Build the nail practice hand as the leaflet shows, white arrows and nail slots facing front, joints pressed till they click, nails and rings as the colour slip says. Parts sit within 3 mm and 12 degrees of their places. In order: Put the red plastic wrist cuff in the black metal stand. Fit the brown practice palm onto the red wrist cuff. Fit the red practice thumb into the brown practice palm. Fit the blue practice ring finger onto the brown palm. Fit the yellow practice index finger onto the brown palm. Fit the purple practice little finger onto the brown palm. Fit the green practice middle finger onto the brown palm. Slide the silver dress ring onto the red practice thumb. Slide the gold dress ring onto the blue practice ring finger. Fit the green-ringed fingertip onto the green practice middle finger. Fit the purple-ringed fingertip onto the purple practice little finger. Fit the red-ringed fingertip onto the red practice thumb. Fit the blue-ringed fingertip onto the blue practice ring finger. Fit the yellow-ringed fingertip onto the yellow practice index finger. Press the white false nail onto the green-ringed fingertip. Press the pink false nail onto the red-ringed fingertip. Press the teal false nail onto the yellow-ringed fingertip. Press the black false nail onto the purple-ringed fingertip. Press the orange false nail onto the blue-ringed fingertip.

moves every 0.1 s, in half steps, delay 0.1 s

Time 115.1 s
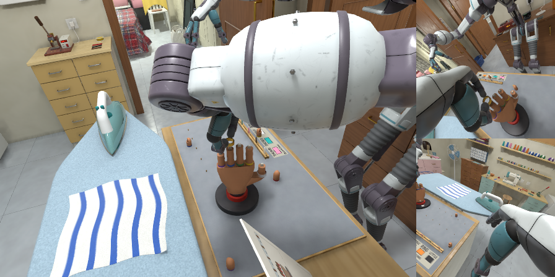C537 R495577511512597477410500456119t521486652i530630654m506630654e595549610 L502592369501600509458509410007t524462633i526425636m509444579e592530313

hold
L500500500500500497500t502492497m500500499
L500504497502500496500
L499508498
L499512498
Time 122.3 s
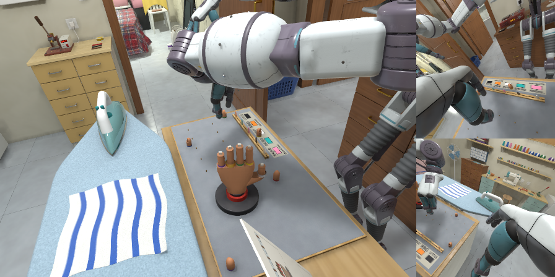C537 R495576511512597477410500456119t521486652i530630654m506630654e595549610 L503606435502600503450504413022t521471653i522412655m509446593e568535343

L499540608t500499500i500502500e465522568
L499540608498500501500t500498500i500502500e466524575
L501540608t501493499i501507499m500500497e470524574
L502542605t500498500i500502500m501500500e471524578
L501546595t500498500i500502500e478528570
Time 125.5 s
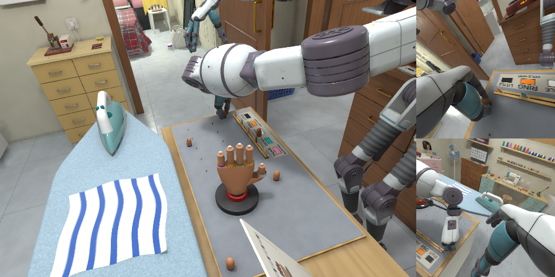C537 R495577511512597477410500456119t521486652i530630654m506630654e595549610 L504635474502600503450503414005t522461653i524425655m508446593e558551372

Lt501484495i502516494m500501496
Lt502478492i504522491
L500498500m500500496
L500486500t503479493m500500496
L499470498m500500496
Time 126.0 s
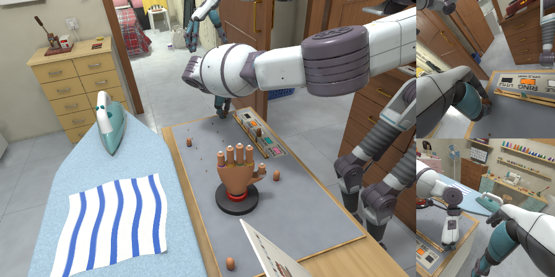C537 R495577511512597477410500456119t521486652i530630654m506630654e595549610 L504635474502600503450503414002t521459652i524427654m508446588e558551372

L501452489500496500500m500500496
L503442472500490500500e508458457
L504440442500478500500m500500496e520450424
L503446417500468500500e535452398
L506456401502462499500m500500496e548458385
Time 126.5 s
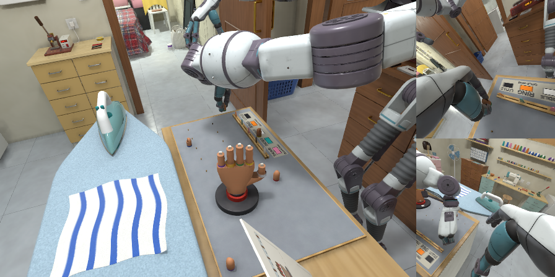C537 R495577511512597477410500456119t521486652i530630654m506630654e595549610 L505621464501600502462502407002t521459652i524427654m509446582e561541357

L507456398502460499500e553458388
L507456398502460499500t503478493m500499498e558456395
L508458400502462499500e560456403
L505456400502462499500e565458407
L507458398502462499500e569460411
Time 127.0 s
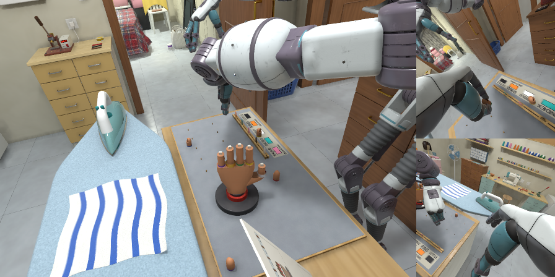C537 R495577511511597477410500456119t521486652i530630654m506630654e595549610 L506610438500600503497503400002t521459653i524427654m509445579e576529330

L507458398500460500500e570452421
L505456400499460498500e574454426
L506456401499462498500e573456434
L508460400502462499500e575460437
L505454400500462500500e578454443
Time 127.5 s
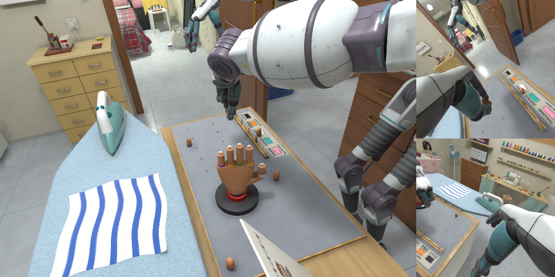C537 R495577510512597477410500456119t521486652i530630654m506630654e595549610 L507600414499600503528503404002t521459653i524427654m509445579e594518311

L507460398499460498500e579458448
L505454400500460500500e577458455
L506460401500462500500e576466457
L506458401500462500500e575468461
Re501494502 L506456401499462498500e573466468
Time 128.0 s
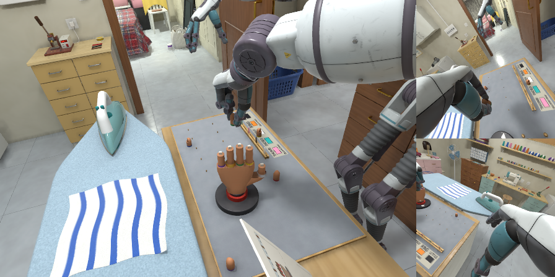C537 R495577510511597477410500456119t521486652i530630654m506630654e595549610 L508589388498600504559504419002t521459653i524427654m509445579e614509299

L505460402499462498500e571466472
L506472410500464500500e563478476
L501494439498476501500
L501522470499488498500
L501528492
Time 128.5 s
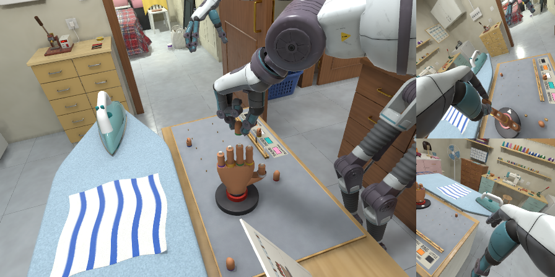C537 R496576510511597477410500456119t521486652i530630654m506630654e595548610 L509583368497600504579504439002t521459653i524427654m509445579e626505294

hold
L498500501498500501500
Lt504478493i503520493m500499500
hold
hold
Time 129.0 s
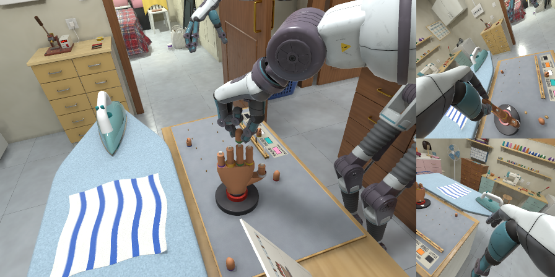C537 R495576511511597477410500456119t521486652i530630654m506630654e595548610 L509586367497600503580504440002t522458653i524426654m509444579e626505294

L498502501500502500500
L498502501498506501500
L500502500497508500500
L500502500497508500500t504480493i504522492
L501506502
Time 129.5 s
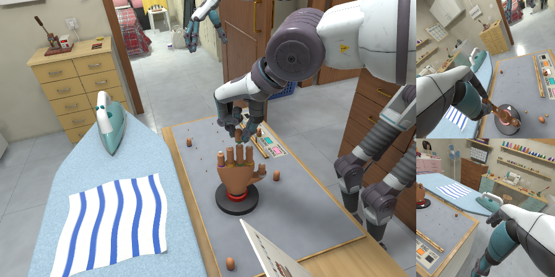C537 R495577511512597477410500456119t521486652i530630654m506630654e595548610 L509586367497600502577503437002t522458653i524426655m509444579e625506294

L500510500
L500510500
L500510500
hold
hold
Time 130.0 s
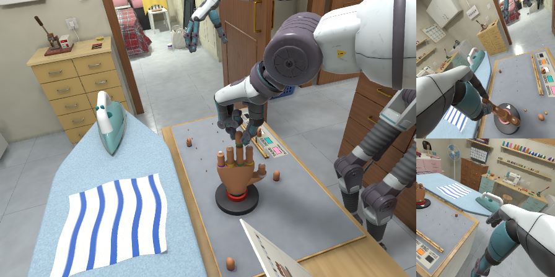C537 R495576510511597477410500456119t521486652i530630654m506630654e595548610 L509588367497600501577503436002t523458653i525427655m509444579e625507294

hold
L500506500503502500500
L502508499
L500512497504504499500
L500512497504506499500
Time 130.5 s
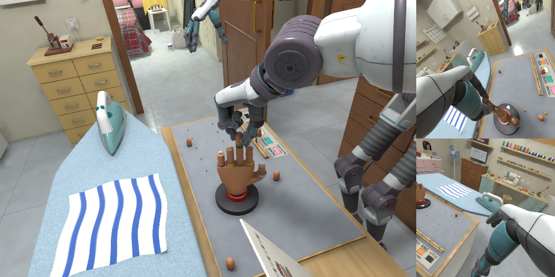C537 R495576511511597477410500456119t521486652i530630654m506630654e595548610 L509588367497600503576504435002t523458653i525427655m509444579e625509294

L500514497506506501500
L500516497
L502512499503502500500
hold
L500500500
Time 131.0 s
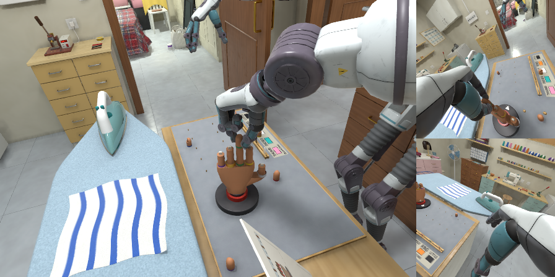C537 R495577511511597477410500456119t521486652i530630654m506630654e595548610 L509590367497600506573507432002t523458653i525427655m509444579e626512293

L500494500e500494500
Le500494500
Lt502484495i502516494
L503494500t501495498i501506498
Lt500501500i500499500
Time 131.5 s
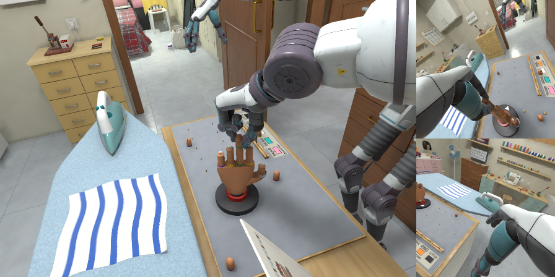C537 R495577510512597477410500456119t521486652i530630654m506630654e595548610 L509590367497600506573506432003t522458653i524426655m509444579e626511293

hold
L500496500t500501500
Li500500499
Lt501503500i500498500
Lt500507500i499493500m500501503
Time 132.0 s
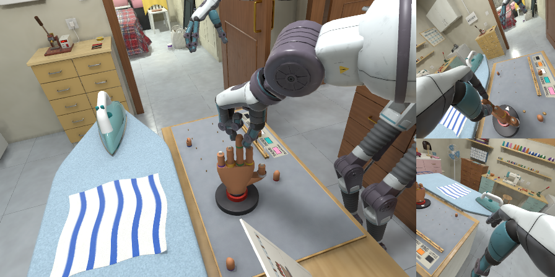C537 R495576511511597477410500456119t521486652i530630654m506630654e595548610 L509589367497600506573506432006t522461653i524424655m509444579e626511293

Lt499509500i498490500m500502505
Lt499506501i499493500m500501509
Lt499503500i499497500m500501509
Lm500500506
Lm500500504
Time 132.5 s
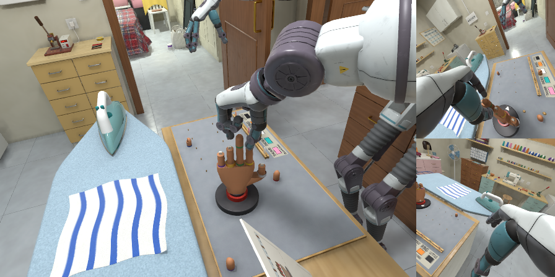C537 R495577511512597477410500456119t521486652i530630654m506630654e595548610 L509589367497600506573506432018t521469653i523414655m509446589e626511293

Lm500500503
Lm500499503
hold
hold
L500480500
L499456498500498500500e507480502
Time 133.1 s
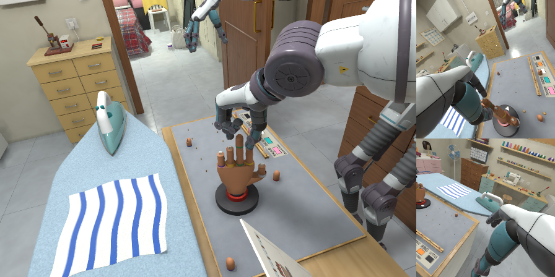C537 R495577511512597477410500456119t521486652i530630654m506630654e595548610 L509589367497600506573506432019t521469653i522414655m509445593e626511293

L498434491500488500500e517464502
L497434481499474498500e523454502
L494452468499454498500e528448503
L491478458498440501500e524448506
L492502452499436498500e520472502
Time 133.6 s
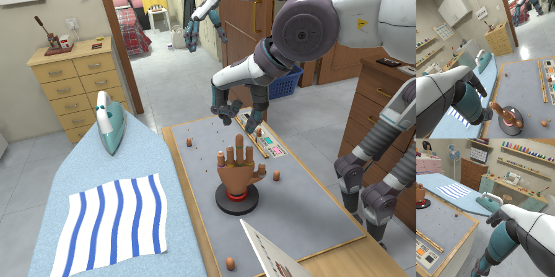C537 R495576511511597477410500456119t521486652i530630654m506630654e595548610 L508575362496600505587506451019t521469653i522414655m509445593e632500293

L489500452497436500500e513504494
L488502451497434500500e507528489
L488502448497430500500e498530491
L489502446497426500500
L487500446497424500500
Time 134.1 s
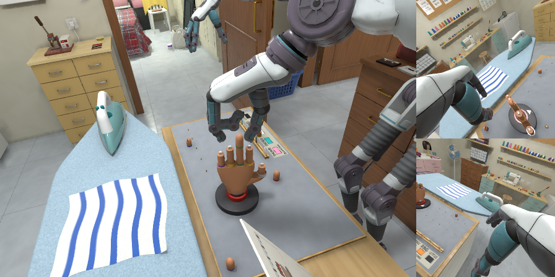C537 R495576510512597477410500456119t521486652i530630654m506630654e595548610 L505575349495600502600505508019t521469653i522414655m509445593e633503292

L486502449497426500500e460484520
L486502449496426498500e455478524
L485500447496426498500e449474529
L487504446497426497500e442480533
L487502446497426497500e440484534
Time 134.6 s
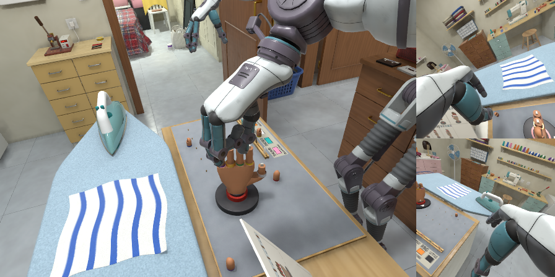C537 R495577511512597477410500456119t521486652i530630654m506630654e595548610 L501575335495600499574504567019t521469653i522414655m509445593e622499298

L489504446496426495500e437488537
L488506448496426495500e432492541
L486508449497428497500e437496540
L489518462497444497500
L495534478497468497500
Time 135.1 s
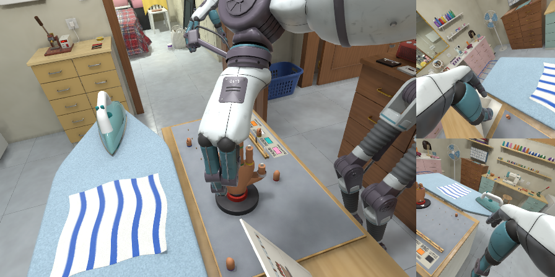C537 R495577511512597477410500456119t521486652i530630654m506630654e595548610 L498575322498600497520503598019t521469653i522414655m509445593e608498306

L498534491499486498500
L502522496
hold
L501500502
hold
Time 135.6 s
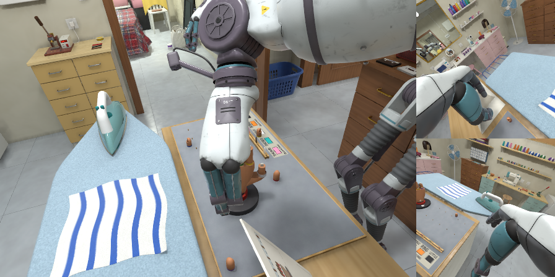C537 R495576510511597477410500456119t521486652i530630654m506630654e595548610 L498580320499600496510504599019t521469653i522414655m509445593e606500307

hold
L499516498
L500532497500500497500
L502542499e490512503
L500540500
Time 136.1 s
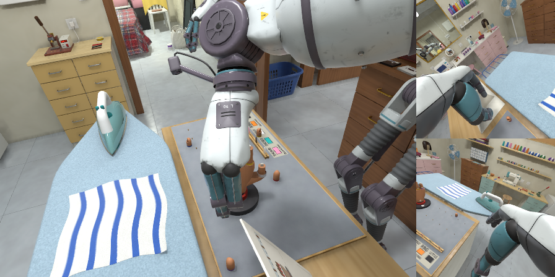C537 R496577511512597477410500456119t521486652i530630654m506630654e595548610 L498585320500600496510504599019t521469653i522414655m509445593e604502308

L498540501
L500542500
L500542500
L500540500
L500542500e490514503
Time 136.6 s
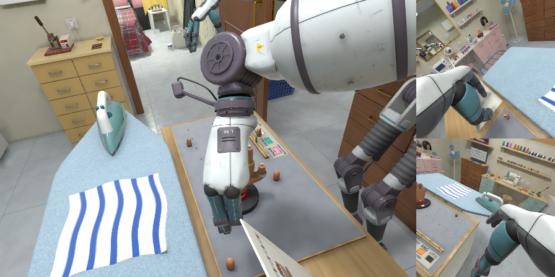C537 R495576511511597477410500456119t521486652i530630654m506630654e595548610 L498595320500600496510504599019t521469653i522414655m509445593e602507308

L500542500
L500540500e496530495
L500540500e500544490
L502542499
L502540499
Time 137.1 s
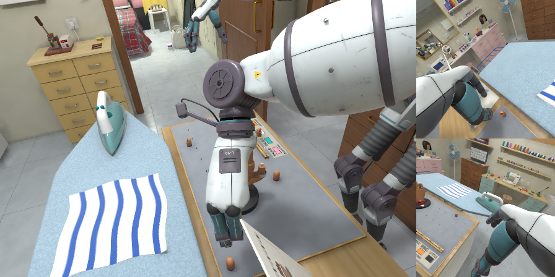C537 R495577511512597477410500456119t521486652i530630654m506630654e595548610 L498606320500600496510504599019t521469653i522414655m509445593e601514307

L500540500
L501542502
L498540501
L500542500
L500540500e491514505
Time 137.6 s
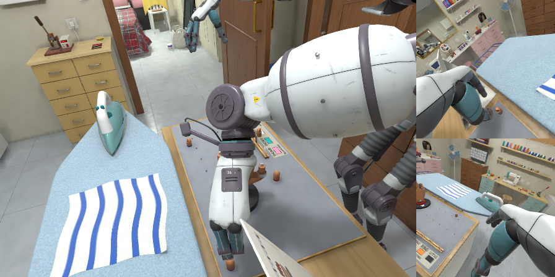C537 R495577511511597477410500456119t521486652i530630654m506630654e595548610 L498616320500600496510504599019t521469653i522414655m509445593e599520307

L502542499e491516505
L500540500e489516506
L500542500
L500540500
L502542499
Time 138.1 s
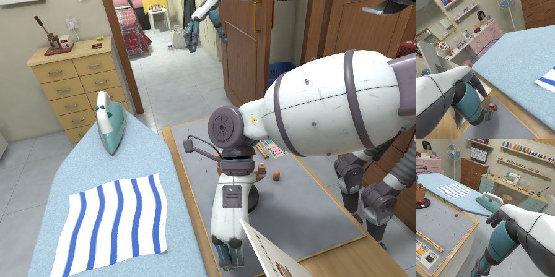C537 R495577511511597477410500456119t521486652i530630654m506630654e595548610 L498627320500600496510504599019t521469653i522414655m509445593e597524309

L500538500
L500536500
L500522500
hold
hold
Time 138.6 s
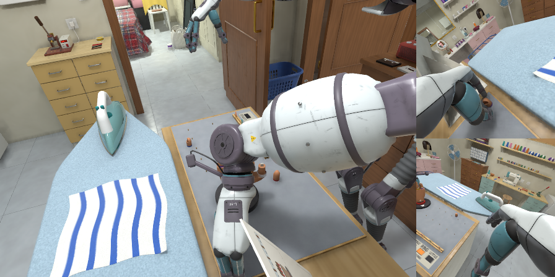C537 R495577510512597477410500456119t521486652i530630654m506630654e595548610 L498635320500600496510503599019t521469653i522414655m509445593e596529309

Lt500499501i500502500
Lt500496500i501506500
hold
Lt500495500i501506500
Lt500496500i500505500
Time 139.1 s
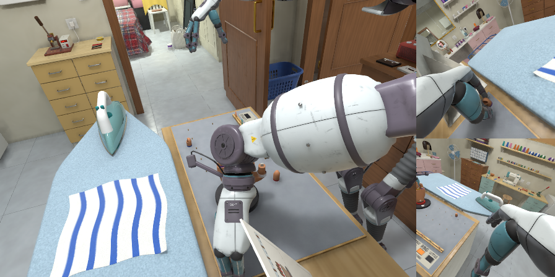C537 R495577511512597477410500456119t521486652i530630654m506630654e595548610 L498635320500600496510504599012t521466653i523420655m509445593e596529309

Li500505500
Lt500496500i501505500
Lt500496500i501506500
Lt500496500i501506500
Lt500496499i500505498m500500499
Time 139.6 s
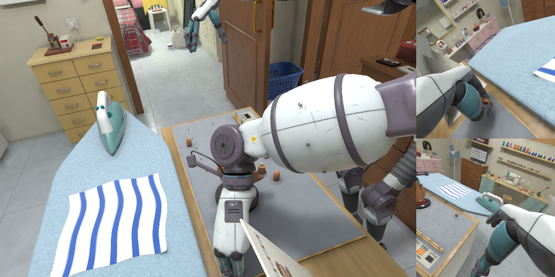C537 R495577511512597477410500456119t521486652i530630654m506630654e595548610 L498635320500600496510504599005t522462654i524427656m509445593e596528309

Lt501487496i502513495m500500496
Lt502479493i503520492
L500498500t502477492i504521491m500500496
L500486500t502477492i504523491m500500496e497486503
L500470500m500500496
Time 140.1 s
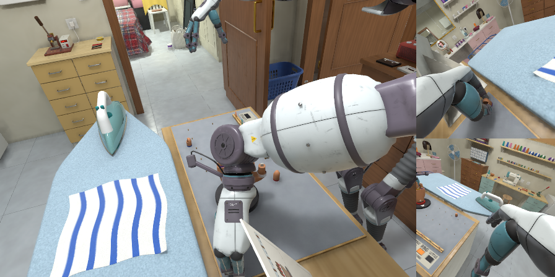C537 R495577510512597477410500456119t521486652i530630654m506630654e595548610 L498634320500600496510504599002t521459653i524428655m509445588e596528309

L498448501m500500496
L500432500m500500496
L500416500e516460492
L500406500m500500496e518452493
L500400500e520448493
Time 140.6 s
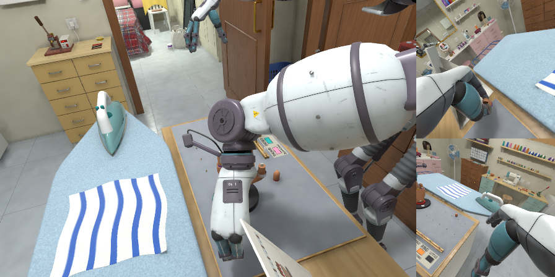C537 R495576510512597477410500456119t521486652i530630654m506630654e595548610 L498616320500600496510504599002t521459653i524428655m509445582e599519307

L500400500e520454493
L500400500m500499498e519458495
L498400501e514460498
L498400501e517456499
L500404503500498500500e513460503
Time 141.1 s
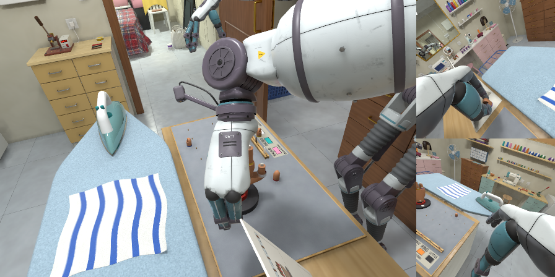C537 R495576511511597477410500456119t521486652i530630654m506630654e595548610 L498590320500600496510504599003t521459653i524428655m509444579e604507306

L501416523500492500500e496462514
L498434548500486500500e478466526
L497470578499478498500e454480541
L497502596500472497500e437498550
L496520608500468497500e431504557
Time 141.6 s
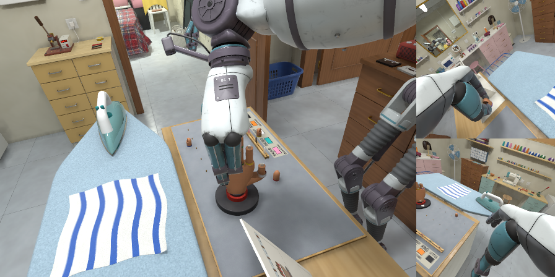C537 R496577511512597477410500456119t521486652i530630654m506630654e595548610 L498577334500600496495503600003t521459653i524428655m509444579e598501313

L496520608500466500500
L498522611499468498500e430498569
L500520609502468499500e432484577
L499526605502470499500e436478582
Re500506500 L499538589502472499500e445488574
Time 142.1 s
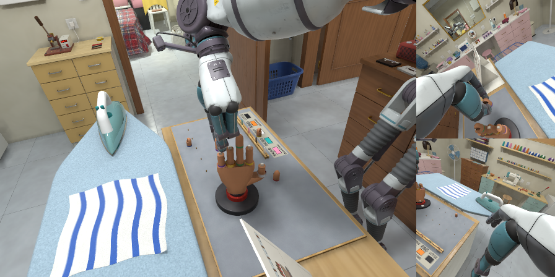C537 R495576510512597477410500456119t521486652i530630654m506630654e595548610 L498582361500600497468503595003t521459653i524428655m509444579e582499330

L498544557e461504548
L499544521502494499500e481516518
L501530502502498499500
hold
L500500500500500500500
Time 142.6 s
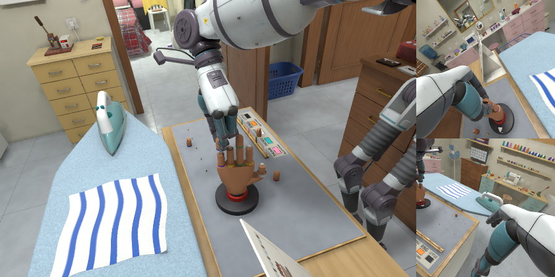C537 R495576510512597477410500456119t521486652i530630654m506630654e595549610 L498591368501600497460503592003t521459653i524428655m509444579e577501337

hold
hold
L500500500
L500500497500502500500
L500500497500506500500
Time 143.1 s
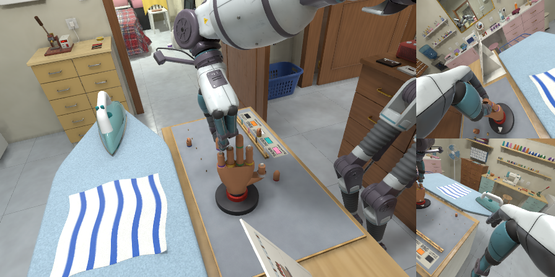C537 R495577511512597477410500456119t521486652i530630654m506630654e595549610 L498591368501600497461503592003t521459653i524428655m509444579e577501337

L500500497500508500500
L499502498497510500500
L499502498497510500500
L500502500499510498500
L500502497500508500500t504478493
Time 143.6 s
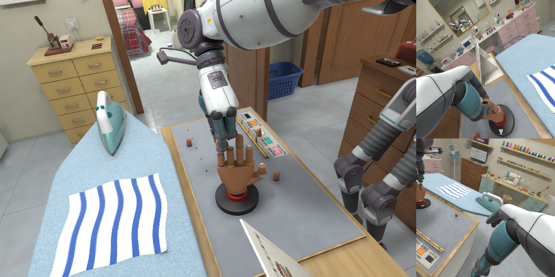C537 R495577511512597477410500456119t521486652i530630654m506630654e595549610 L498591368502600496469505595003t521459653i524428655m509444579e577500336

L500506497
L502508499
L500510500
L498508501
hold
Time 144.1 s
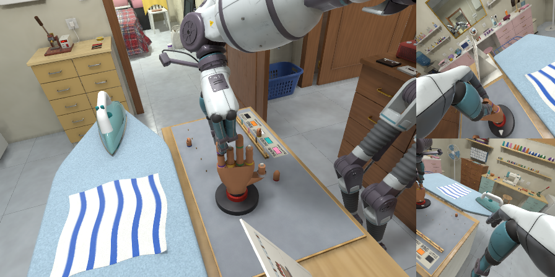C537 R495576511511597477410500456119t521486652i530630654m506630654e595549610 L498593367501600496471505595003t522459653i524428655m509444579e577501336

hold
L500508500500502503500
L500512500500504503500
L502516499501504504500
L500518500501504504500
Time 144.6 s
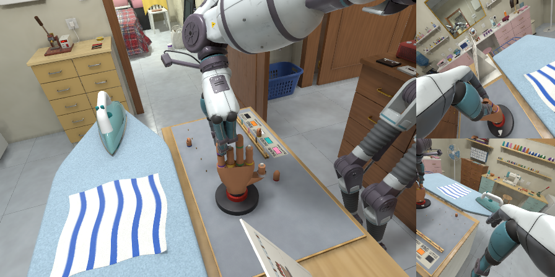C537 R496576511511597477410500456119t521486652i530630654m506630654e595549610 L498594367499600495472504596003t522459653i524428655m509444579e578501335

L500516500
hold
L500502500
L500496500
L500496500
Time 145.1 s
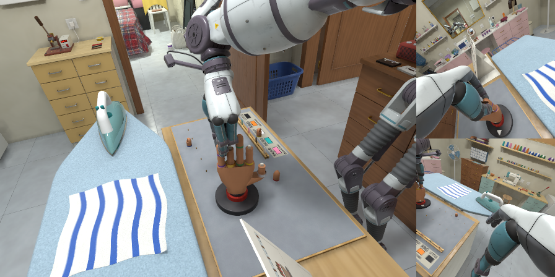C537 R495577511512597477410500456119t521486652i530630654m506630654e595549610 L498594367498600496473504596003t522459653i524428655m509444579e579501334

L500496500t502483495i503517494
Lt501494498i501506498
Lt500501500i500499500
hold
hold
L500498500t500501500i500500499
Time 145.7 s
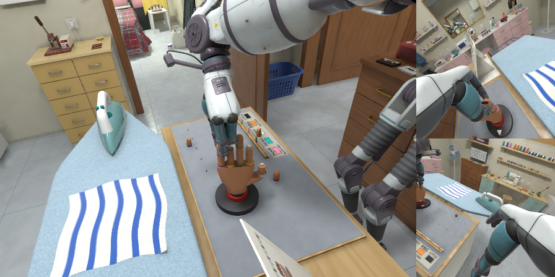C537 R495576511511597477410500456119t521486652i530630654m506630654e595549610 L498594367498600496473503596006t522461653i524426655m509444579e579501334

Lt500503500i499498500
Lt500507500i499492500m500502503
Lt500509500i499488500m500501504
Lt500506500i499491500m500501509
Lt500502500m500499506
